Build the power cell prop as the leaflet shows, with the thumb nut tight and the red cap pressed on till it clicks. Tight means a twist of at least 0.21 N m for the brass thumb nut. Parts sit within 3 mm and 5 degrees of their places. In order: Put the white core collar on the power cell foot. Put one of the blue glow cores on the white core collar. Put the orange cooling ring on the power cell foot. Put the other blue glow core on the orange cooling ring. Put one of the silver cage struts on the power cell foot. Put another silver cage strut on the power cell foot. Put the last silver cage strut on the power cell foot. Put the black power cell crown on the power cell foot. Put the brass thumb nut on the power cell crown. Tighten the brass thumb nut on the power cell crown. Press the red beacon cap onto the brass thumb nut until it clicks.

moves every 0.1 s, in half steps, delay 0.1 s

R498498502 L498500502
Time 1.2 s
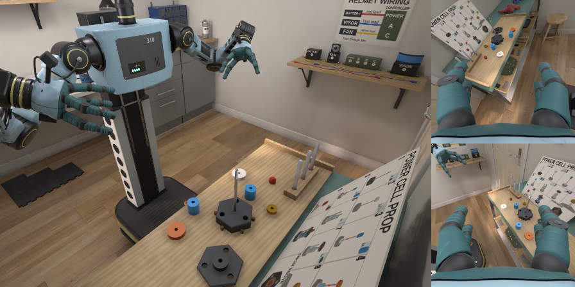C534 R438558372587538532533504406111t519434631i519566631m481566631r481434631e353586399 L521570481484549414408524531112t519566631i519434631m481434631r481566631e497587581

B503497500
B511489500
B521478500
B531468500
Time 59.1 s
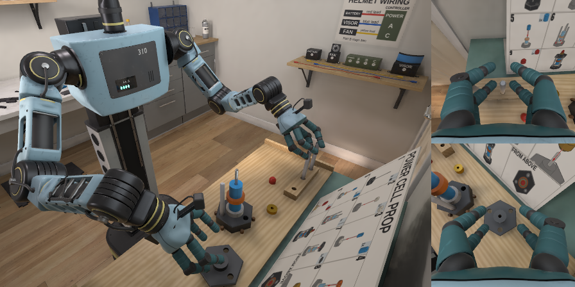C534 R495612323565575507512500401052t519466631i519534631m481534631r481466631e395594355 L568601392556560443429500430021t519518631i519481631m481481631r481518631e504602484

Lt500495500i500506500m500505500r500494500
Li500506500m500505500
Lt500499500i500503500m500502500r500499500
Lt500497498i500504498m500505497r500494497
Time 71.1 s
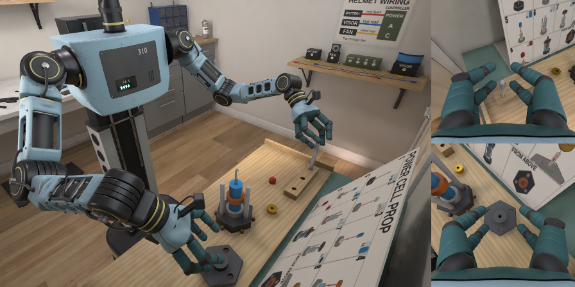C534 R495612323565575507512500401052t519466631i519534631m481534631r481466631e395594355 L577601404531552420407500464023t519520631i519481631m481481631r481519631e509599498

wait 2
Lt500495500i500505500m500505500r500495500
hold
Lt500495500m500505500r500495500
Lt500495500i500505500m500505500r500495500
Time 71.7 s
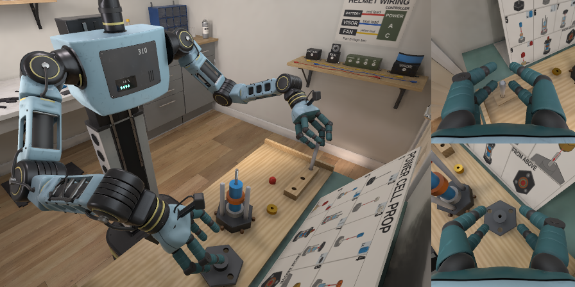C534 R495612323565575507512500401052t519466631i519534631m481534631r481466631e395594355 L577601404531552420407500464017t519516631i519483631m481483631r481517631e509599498

Lt500495500i500505500m500505500r500495500
Lt500499499i500501499m500502499r500498499
L498498502t500497498i500505498m500506497r500494497
Lt500496498i500507497m500509496r500491496
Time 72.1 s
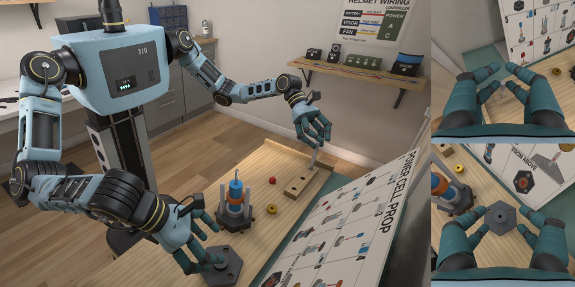C534 R495612323565575507512500401052t519466631i519534631m481534631r481466631e395594355 L577601404531552420407500464007t519511631i519488631m481487632r481513631e509599498

hold
Lt500497499
L498492502
L498478502
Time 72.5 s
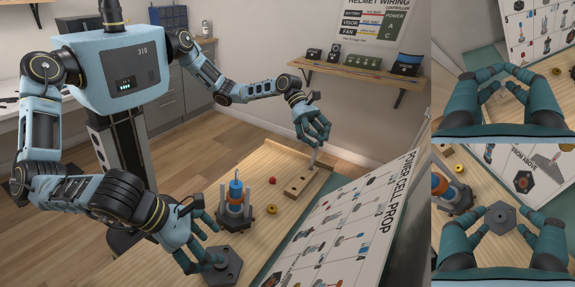C534 R495612323565575507512500401052t519466631i519534631m481534631r481466631e395594355 L577601404531552420407500464000t519508629i519494629m481488631r481512630e509599498

L496464502
L492452499
L479448492500502500500
L457452482500504500500
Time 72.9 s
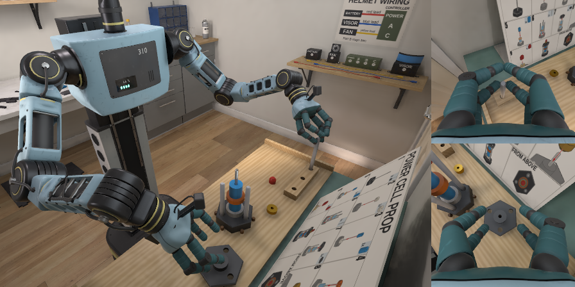C534 R495612323565575507512500401052t519466631i519534631m481534631r481466631e395594355 L577596404531552420407500464000t519508629i519494629m481488631r481512630e510598497

L430460472500512500500
L407470462498520500500
L390478454498528500500
L382488452500532500500
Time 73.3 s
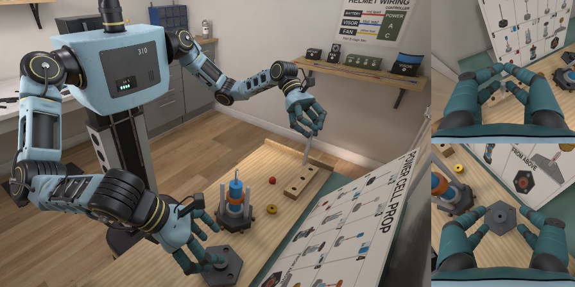C534 R495612323565575507512500401052t519466631i519534631m481534631r481466631e395594355 L567589399526551418405500469000t519508629i519494629m481488631r481512630e510598496

L378492449500536500500e493506483
L378498445500538500500e494504479
L378500443500538502500
L379504441500536502500
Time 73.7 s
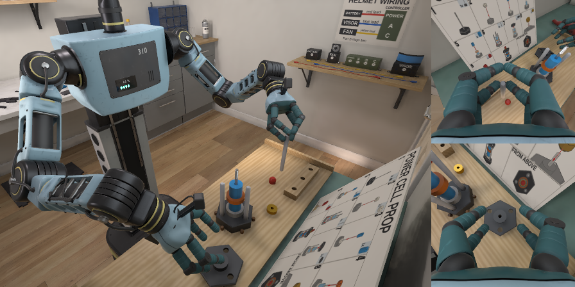C534 R495612323565575507512500401052t519466631i519534631m481534631r481466631e395594355 L546587390510551415401501489000t519508629i519494629m481488631r481512630e508600494

L381506440500536502500
L385510438500534500500
L399514439500530500500
L417516443500522500500
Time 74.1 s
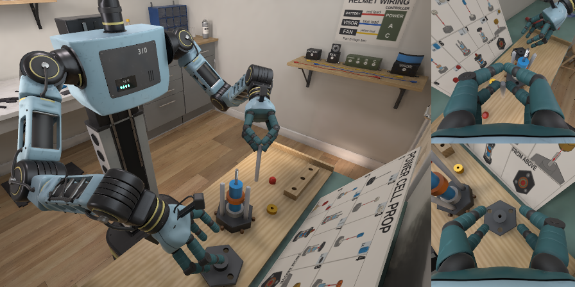C534 R495612323565575507512500401052t519466631i519534631m481534631r481466631e395594355 L525588380492552415400500509000t519508629i519494629m481488631r481512630e506601487

L438516449
L459514458498506500500
L476510472
L489506487
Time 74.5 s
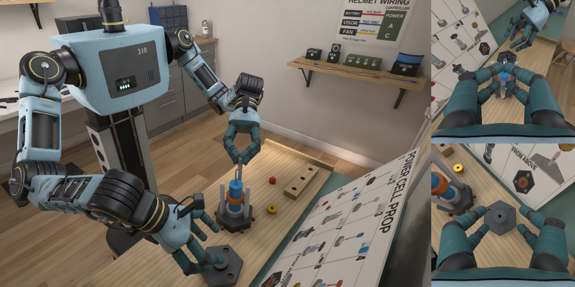C534 R495612323565575507512500401052t519466631i519534631m481534631r481466631e395594355 L513591370484552416402500519000t519508629i519494629m481488631r481512630e504601480

hold
hold
L500500502
hold
L500502502
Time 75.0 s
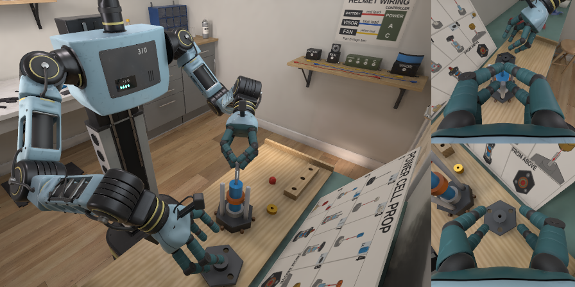C534 R495612323565575507512500401052t519466631i519534631m481534631r481466631e395594355 L512592368484551416402501519000t519508629i519494629m481488631r481512630e503601479

L502506502
L502512502
L502516502
L500516502
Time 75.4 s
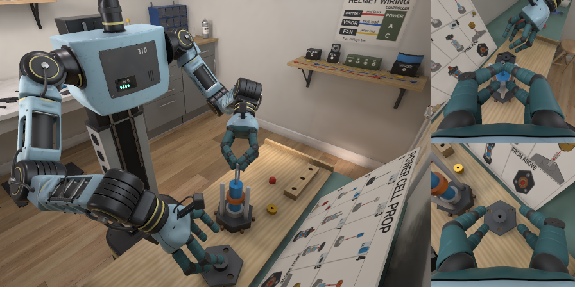C534 R495612323565575507512500401052t519466631i519534631m481534631r481466631e395594355 L512594368484551416402501519000t519508629i519494629m481488631r481512630e503602479

L500516502
L498516502
L498518502
L498516504
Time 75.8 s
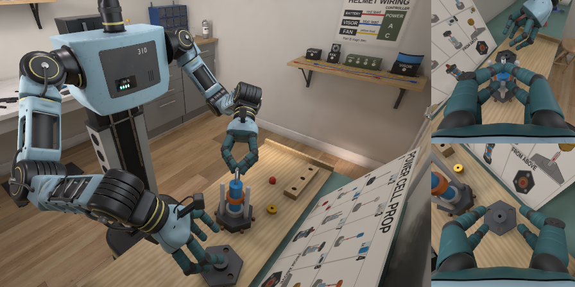C534 R495612323565575507512500401052t519466631i519534631m481534631r481466631e395594355 L512597368484551416402501519000t519508629i519494629m481488631r481512630e502603480

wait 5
L500498502
hold
hold
Lt500501500i500500499m500507498r500494498
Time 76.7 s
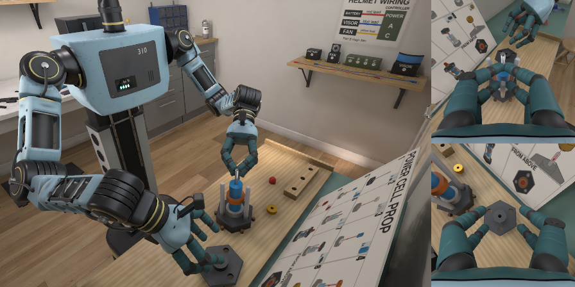C534 R495612323565575507512500401052t519466631i519534631m481534631r481466631e395594355 L512598368484551416402501519000t519508629i519494629m481488631r481512630e501603481

Lt500506501i500494501m500501499r500500499
Lt500511502i500488502m500494500r500507500
Lt500512502i500486503m500491501r500509501
Lt500508501i500490502m500491501r500508501
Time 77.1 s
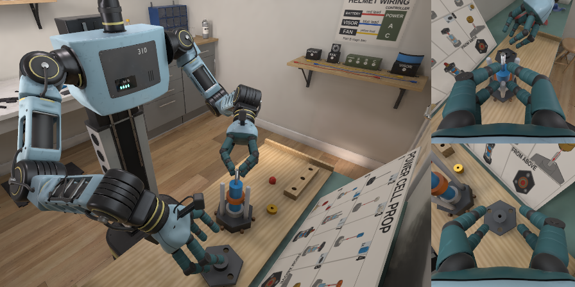C534 R495612323565575507512500401052t519466631i519534631m481534631r481466631e395594355 L512598368484551416402501519012t519515630i519487630m481485631r481515630e501603481

Lm500495500
Lr500502500
hold
hold
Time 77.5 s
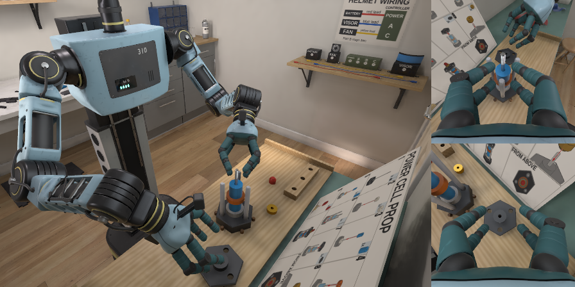C534 R495612323565575507512500401052t519466631i519534631m481534631r481466631e395594355 L512598368484551416402501519025t519521631i519480631m481479631r481521631e501603481

hold
hold
hold
hold
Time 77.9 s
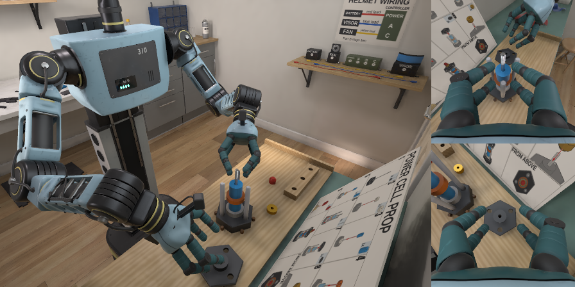C534 R495612323565575507512500401052t519466631i519534631m481534631r481466631e395594355 L512598368484551416402501519025t519521631i519479631m481479631r481521631e501603481

hold
hold
hold
R505502508 L505492514t500510500i500490500m500490500r500510500
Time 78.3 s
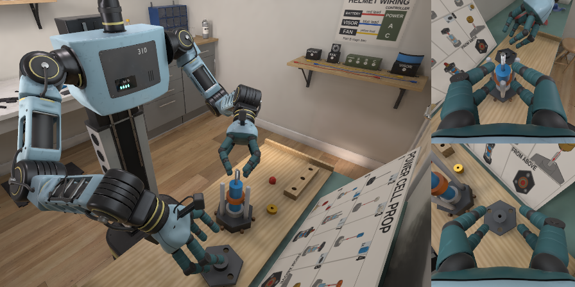C534 R495612323565575507512500401052t519466631i519534631m481534631r481466631e395594355 L512598368484551416402501519025t519521631i519479631m481479631r481521631e501603481

R513508515 L512484527502500500500
R516514519 L531478541506502499500r500508500
R515516517 L554478549512504499500
R509512511 L578488545518506498500
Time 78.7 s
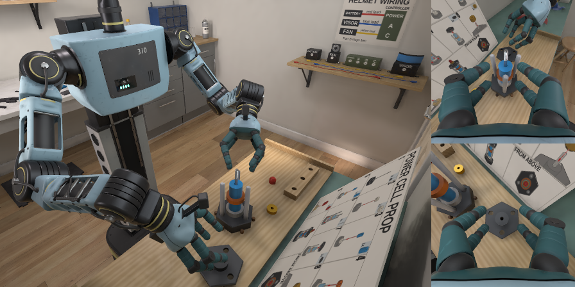C534 R497614325565575507512500401052t519466631i519534631m481534631r481466631e396595355 L515596372484553417402501520044t519531631i519470631m481470631r481530631e503603483

L595502538522506496500
L604518527525506494500
L603532517525506494500
L592546508523506494500
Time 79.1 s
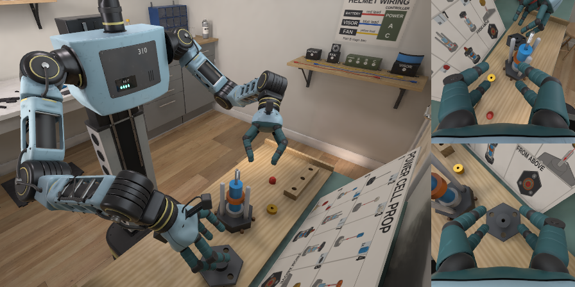C534 R498615326565575507512500401052t519466631i519534631m481534631r481466631e397595356 L532597378482564425403500524045t519531631i519470631m481469631r481531631e511596483

L574556500518504496500
L549556496512502497500
L525546494
L508528497
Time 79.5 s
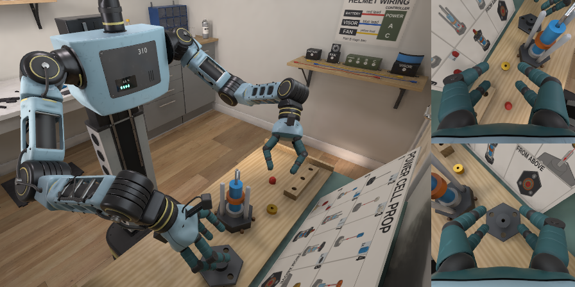C534 R498615326565575507512500401052t519466631i519534631m481534631r481466631e397595356 L544607378480571433404499527045t519531631i519470631m481469631r481531631e515589478

hold
L498504500
hold
hold
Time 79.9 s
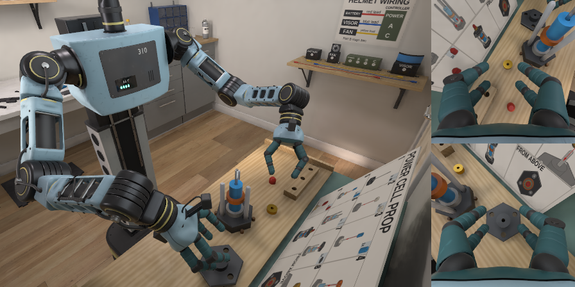C534 R498615326565575507512500401052t519466631i519534631m481534631r481466631e397595356 L545610378481572433404499526045t519531631i519470631m481469631r481531631e514590477

hold
hold
R506512503t500502500i500497500m500496500r500503500
R512528503t500507499i500489498m500489498r500511498
R518540504t500503500i500495499m500495499r500505499
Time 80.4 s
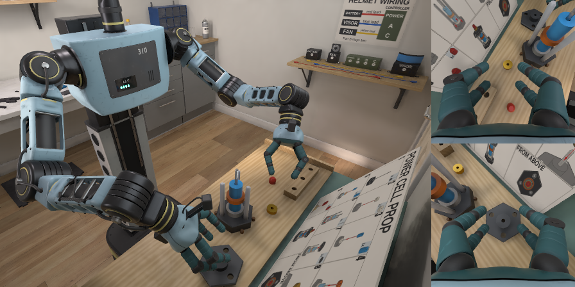C534 R498616326565575507512500401050t519467631i519533631m481532631r481467631e397595356 L545610378481572433404499526045t519531631i519470631m481469631r481531631e514590477

R520546504500500500500t500509499i500487498m500488498r500513498
R518542506t500498501i500504501m500505501r500496501
R516536505
R508522503
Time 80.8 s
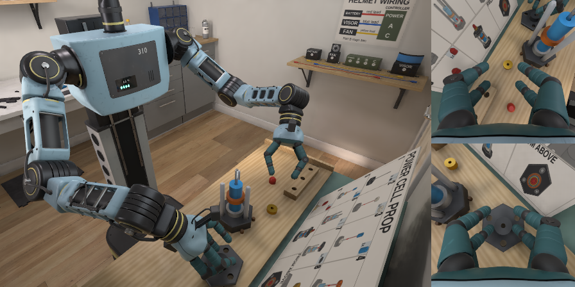C534 R502624326565575508512500401038t519472631i519526630m481526630r481474630e400597358 L545610378481572433404499526045t519531631i519470631m481469631r481531631e514590477

R504510502
Rm500501500
hold
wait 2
R496498500t500506500i500494500m500494500r500506500
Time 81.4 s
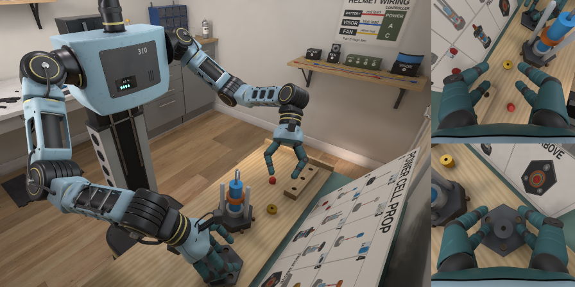C534 R503626326565575508512500401046t519468631i519531631m481531631r481469631e401597359 L545610378481572433404499526045t519531631i519470631m481469631r481531631e514590477

Rt500502500i500497500m500497500r500503500
Rt500507499i500489498m500489498r500511498
Rt500505500i500495500m500495500r500505500
Rt500505500i500495500m500495500r500505500
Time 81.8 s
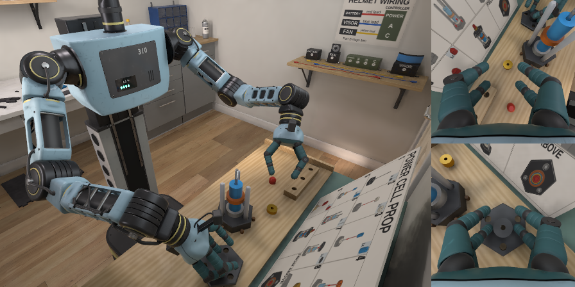C534 R503626326565575508512500401035t519474631i519525630m481525631r481475631e400597359 L545610378481572433404499526045t519531631i519470631m481469631r481531631e514590477

Rt500502500i500500501m500500501r500500501
Rt500504499i500492498m500491498r500509498
Rt500510496i500484494m500482494r500518494
Rt500513495i500479492m500477491r500523491
Ri500485494
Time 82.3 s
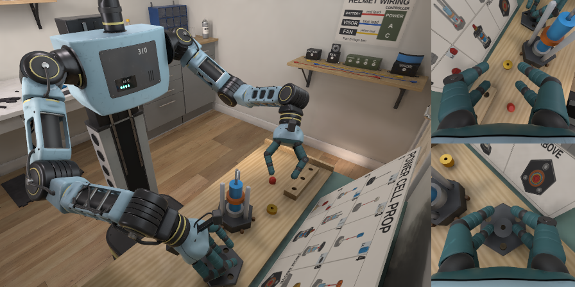C534 R503626326565575508512500401020t519481630i519517629m481523631r481476631e400597359 L545610378481572433404499526045t519531631i519470631m481469631r481531631e514590477

Rt500503499i500494498m500480493r500520493
Rt500490505i500516507m500498501r500503501
R500496502t500491505i500517507
R500482502t500492503
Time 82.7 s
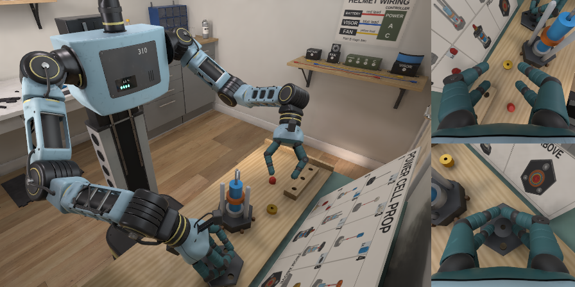C534 R503626326565575508512500401003t519487628i519506626m481523631r481476631e400597359 L545610378481572433404499526045t519531631i519470631m481469631r481531631e514590477

R500464504t500497501m500495500r500505500
R495436508500496500500r500506499
R493412515500492500500m500494498
R488392525500488500500m500493498r500507498
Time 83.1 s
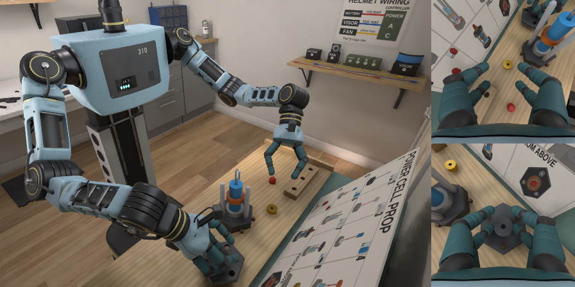C534 R503621326565575508512500401025t519479631i519520631m481524632r481476632e401596358 L545610378481572433404499526045t519531631i519470631m481469631r481531631e514590477

R485384535500486500500
R482382545500484500500m500493498r500508498
R481386555502484500500m500492498r500508497
R478392564502484500500m500492497
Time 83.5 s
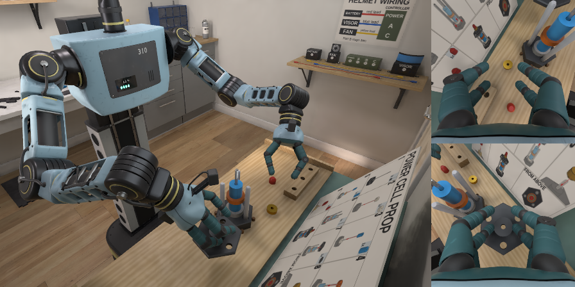C534 R500602331565575512519499402025t519479631i519520631m481524632r481476632e401592354 L545610378481572433404499526045t519531631i519470631m481469631r481531631e514590477

R478400574502484500500m500491497r500509497
R481416585500484500500
R484434589500486500500m500490497r500510497
R491460580
